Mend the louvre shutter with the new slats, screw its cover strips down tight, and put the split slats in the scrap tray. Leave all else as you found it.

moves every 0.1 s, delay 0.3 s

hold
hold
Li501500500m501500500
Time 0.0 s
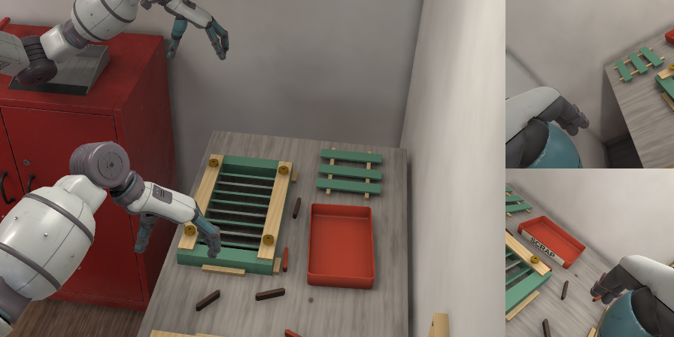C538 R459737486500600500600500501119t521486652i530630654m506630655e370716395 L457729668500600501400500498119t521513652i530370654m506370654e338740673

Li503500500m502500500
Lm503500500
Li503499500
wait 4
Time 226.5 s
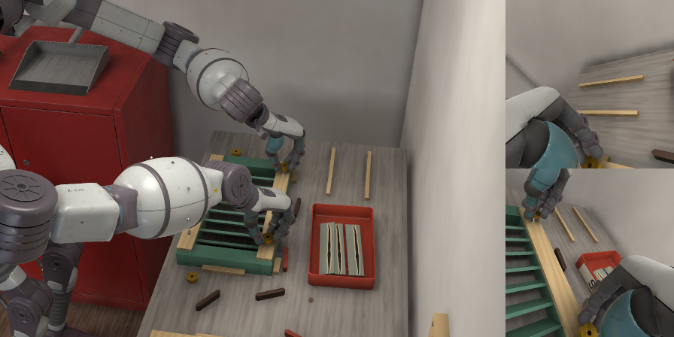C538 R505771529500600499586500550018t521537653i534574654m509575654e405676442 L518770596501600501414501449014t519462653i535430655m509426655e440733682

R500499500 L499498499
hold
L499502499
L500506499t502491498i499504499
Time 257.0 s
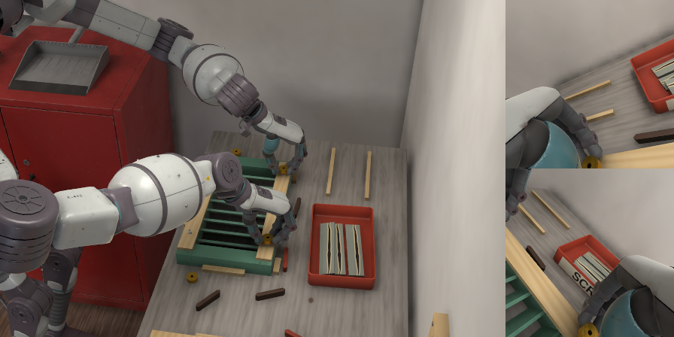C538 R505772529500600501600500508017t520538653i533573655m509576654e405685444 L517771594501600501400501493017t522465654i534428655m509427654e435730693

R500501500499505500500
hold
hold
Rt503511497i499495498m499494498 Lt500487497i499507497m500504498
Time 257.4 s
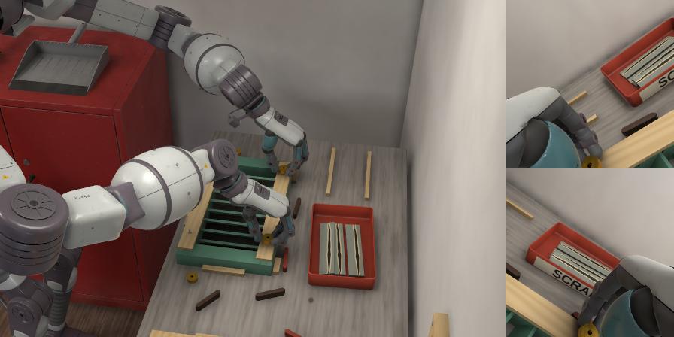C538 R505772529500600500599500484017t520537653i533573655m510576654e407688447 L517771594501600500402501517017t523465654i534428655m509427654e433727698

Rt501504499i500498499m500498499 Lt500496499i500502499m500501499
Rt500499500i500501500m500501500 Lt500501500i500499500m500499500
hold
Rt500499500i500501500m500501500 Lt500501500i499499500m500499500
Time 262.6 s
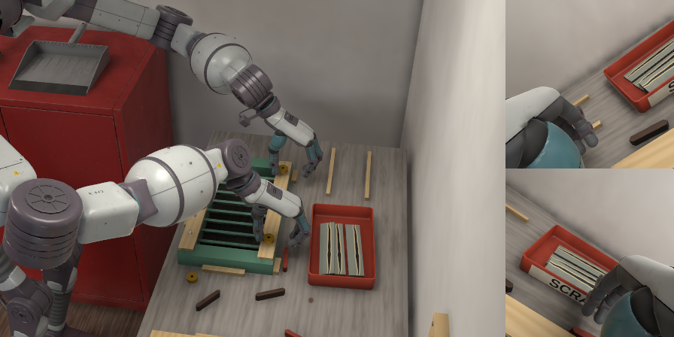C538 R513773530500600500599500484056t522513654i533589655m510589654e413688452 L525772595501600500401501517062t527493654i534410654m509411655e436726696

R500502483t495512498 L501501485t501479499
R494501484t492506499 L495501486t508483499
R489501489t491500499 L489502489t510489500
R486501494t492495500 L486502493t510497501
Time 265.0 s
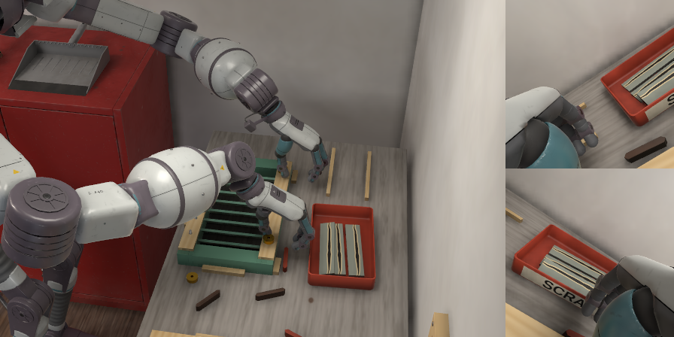C538 R513772527499600501598501482046t542523653i533589655m510589654e410688449 L525772588501600499401502516046t520477654i534410654m509411655e438729691

R491500501t474513495 L491501514t491494497
R484499497t474510495e492496492 L483501506t515492502
R486498493t476505496 L485499500t521492503
Rt479502497 Lt520494503
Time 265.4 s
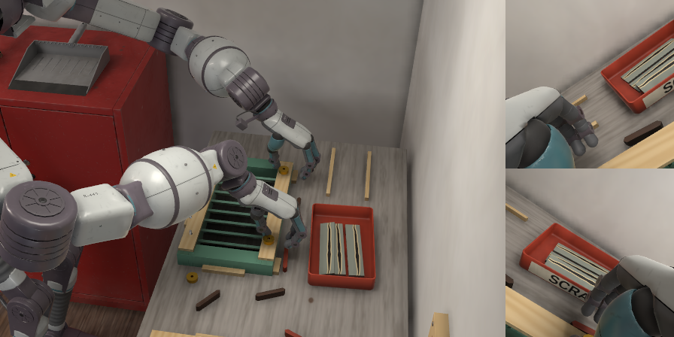C538 R509773530500600500599500483031t530538652i533589655m510589654e410689449 L522772594502600500401502516052t498483650i534410654m509411655e434728697

R500500496t489499498 L499501499t511496501
Rt507489504
Rt514486505
Rt516488505
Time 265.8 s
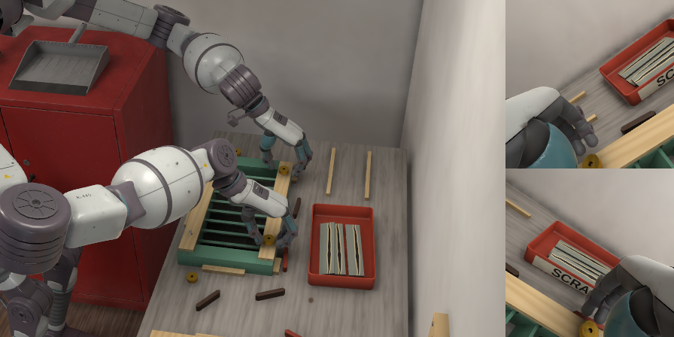C538 R505772528500600500598500483026t505543648i533589655m510589654e407688447 L517772593502600500402502518044t518475653i534410654m509411655e433728699

Rt510493502
R498499500 L498499500
hold
Rt501499500
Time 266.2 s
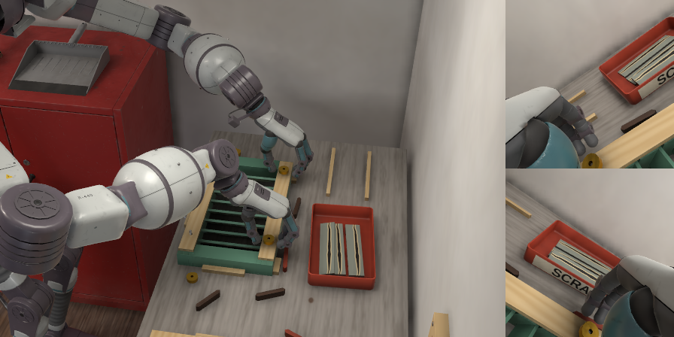C538 R505772529500600500599500483040t518529653i533589655m510589654e407687447 L517772594501600500402501517043t521473653i534410654m509411655e433728699

hold
hold
hold
R514501502 L513500501500499501500
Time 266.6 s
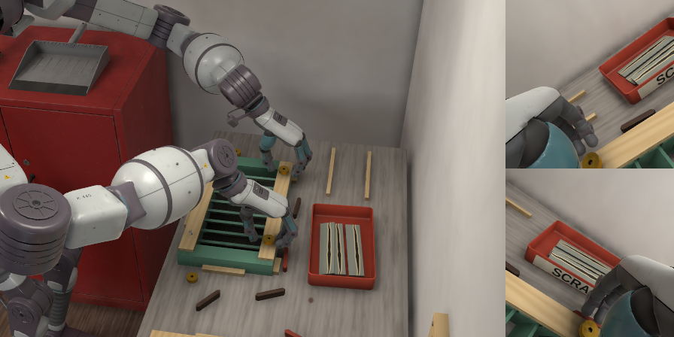C538 R505772529500600500599500483042t521527653i533589655m510589654e407687447 L517772594501600500402501517043t521473653i534410654m509411655e433727699

R527502505 L525500503e510495491
R529502506 L527500504
R522501503 L521501504
R516501497t499509499 L517501499t502490500
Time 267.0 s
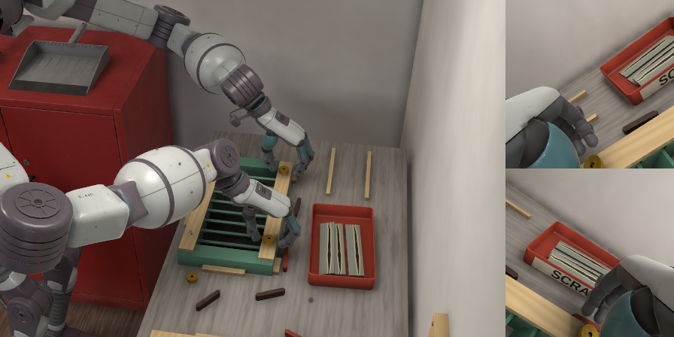C538 R510772530500600500599500483045t521524653i533589655m510589654e410688450 L521772595500600500401500517046t521477653i534410654m509411655e434727697

R514500492t498511499 L514500493t504488500
R511501486t497511499 L510500487t505486499
R506501484t495508499e497495495 L505501484t507489499
R499501482t493506499 L499501484t508494499
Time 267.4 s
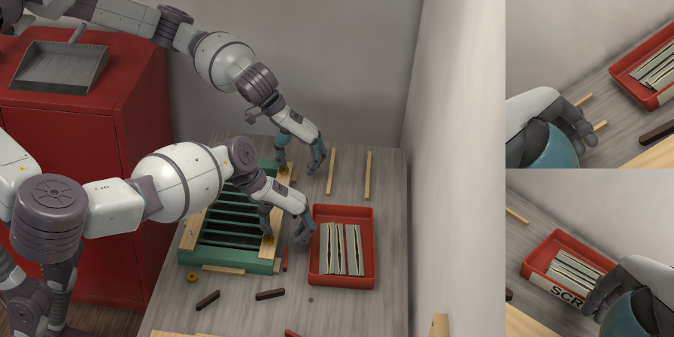C538 R517772531499600500599500483045t525524654i533589655m510589654e414688453 L528772596500600500401500517047t517478653i534410654m509411655e437726695

R493500485t493501500 L493501487t506499500
R488500490t495497500 L489499491t501503501
R486500495t497494501 L487500496t498506501
R486500501t499493501 L487500502t497507501
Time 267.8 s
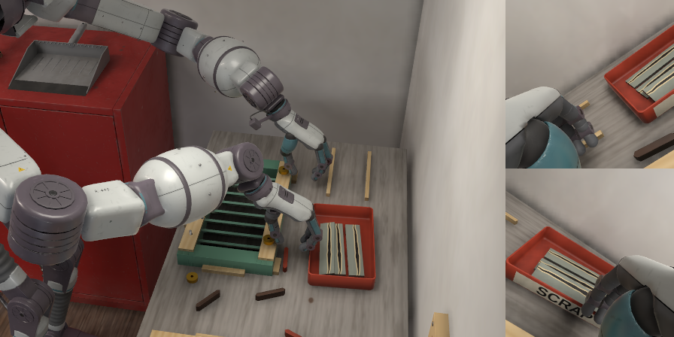C538 R518773525500600500599500483034t521535652i533589655m510589654e412687451 L529772590500600500401500517036t524467652i534410654m509411655e439727691

R487501506t500492501 L487501506t497507501
R490501511t502491501 L491501511t495509501
R494500514t504491501 L494501514t493511501e496494513
R499500517t507491501 L500501517t492511501
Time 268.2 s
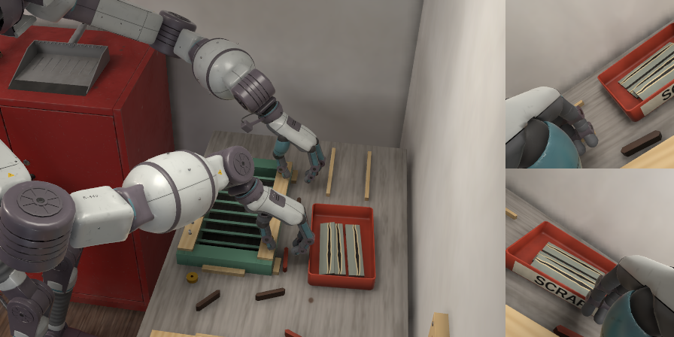C538 R513772524500600500599500483037t516532652i533589655m510589654e409687448 L524772589501600500401501516036t526467653i534410654m509411655e437728692

R504500517t511493502e510500510 L506501518501500500500t489510500
R510500514t513498501e511499511 L512501516t486504499
R515499510t513505501e510499510 L517501510t486496499
R512501504t510511500e506500506 L518501503t490488499
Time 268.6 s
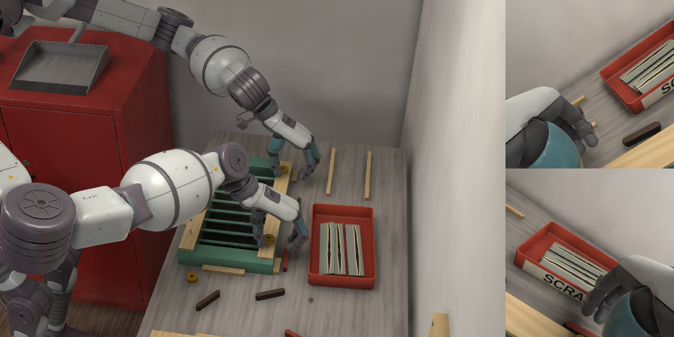C538 R511773528500600500599500484051t514518653i533589655m510589654e410688450 L522772593501600500401500516052t528483654i534410654m509411655e436727696

R507501500t504513499 L515500495t497486499
Rt500511499 L510500494t500484499
Rt498508499 Lt504488499
Rt496506499 Lt507492500
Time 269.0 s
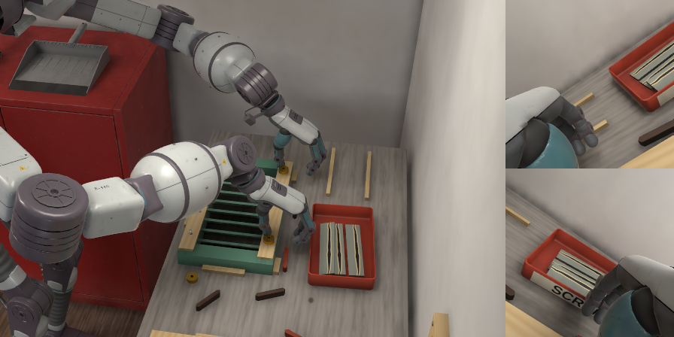C538 R515772531500600500599500484046t528523654i533589655m510589654e413688453 L528772596500600501401500516050t512480653i534410654m509411655e437726695

Rt495504499 Lt508496500
Rt494503500 Lt507499500
Rt494502500 L500500500t506501500
Rt494501500 Lt505503501
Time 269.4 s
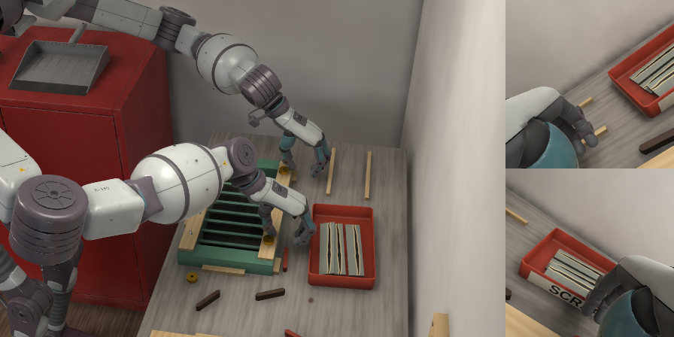C538 R515772531500600500599500483040t527529653i533589655m510589654e413688453 L529772594500600501401500516037t517468652i534410654m509411655e438726694

Rt494500499 L500501498t504504501
Rt493500499 Lt503505501
Rt493499499 Lt504506501
Rt493499500 Lt504506501
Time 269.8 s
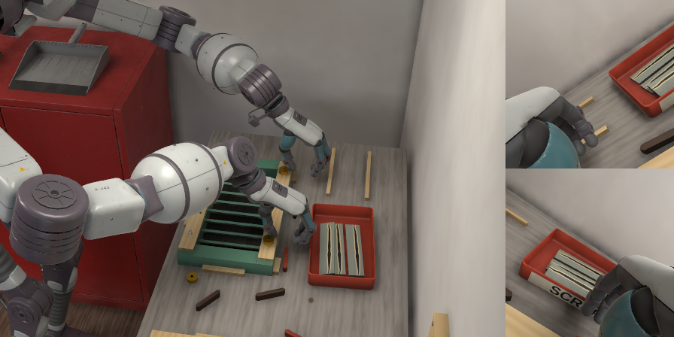C538 R515772531500600500599500483039t525530653i533589655m510589654e413688453 L529772595501600501401501516037t521468652i534410654m509411655e438726694

Rt492499500 Lt504507501
Rt492499500 Lt504507501
Rt492499500 Lt504507501
Rt491499500
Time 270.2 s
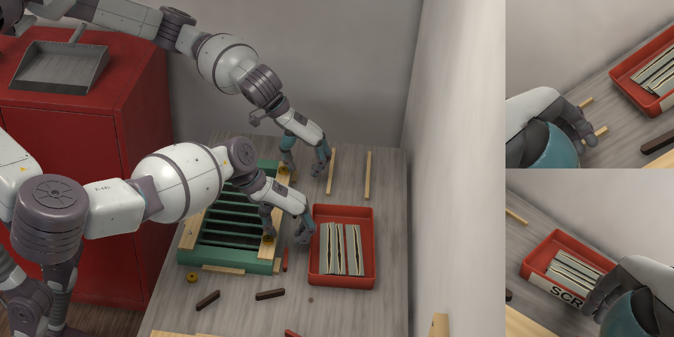C538 R515772531500600500599500483041t524528653i533589655m510589654e413688453 L529772595501600501401500517039t521470653i534410654m509411655e438726694

R502501495 L499501495t504508502
R506501492t491499499 L500501490
R508501488t491499499 L499501486
R507501484t490501498 L495502484t506508501
R505501483t489503498 L493502487
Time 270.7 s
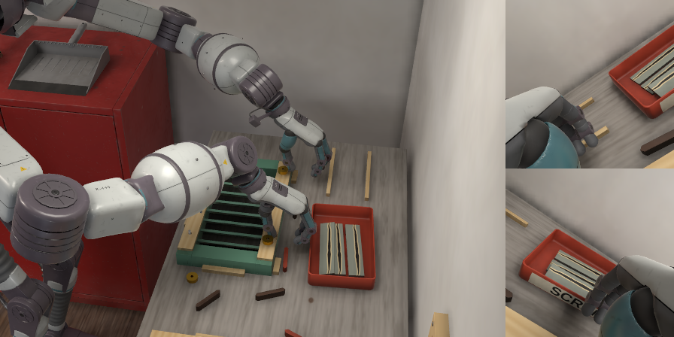C538 R516772531500600500598500483043t523526654i533589655m510589654e414688453 L530772594501600501401500517041t520472653i534410654m509411655e438726693

Rt487501499 L494502492
Lt503510501
Rt497498500 Lt502510501
Rt501497501 Lt500508500
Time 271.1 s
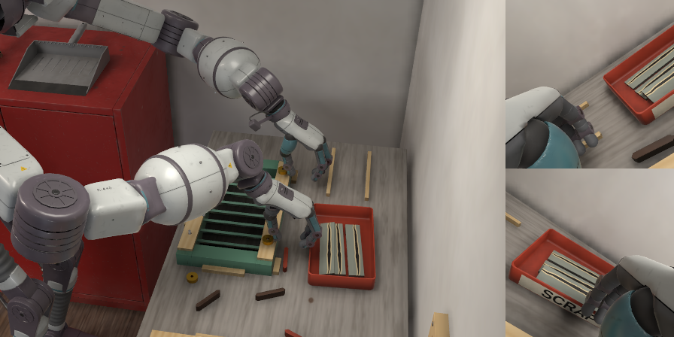C538 R519773527500600500598500482040t518529652i533589655m510589654e413688452 L529772589500600501401500516040t523471653i534410654m509411655e439727690

Rt504496501
Rt506496501 Lt497507500
Rt507496501 Lt496506500
R497500498t508496501 L494501500t496505500
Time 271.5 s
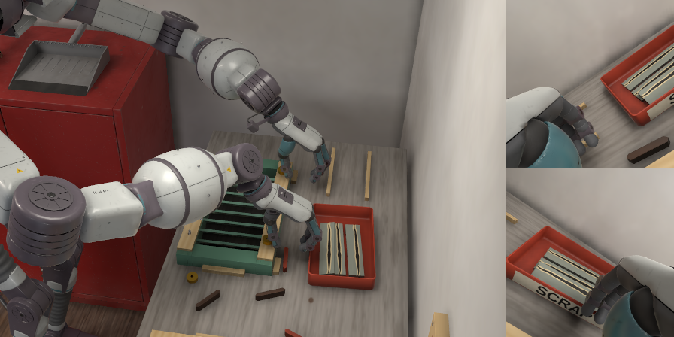C538 R518773526500600500599500483040t512529652i533589655m510589654e413688452 L529772589501600501401500516044t526475654i534410654m509411655e439727690

R494500495t508495501 L489501499t496505500
R490500494t508495501 L486501501
R486500495t506494501 L486501505t496506501
R487500498t504491502 L489501507t495506501
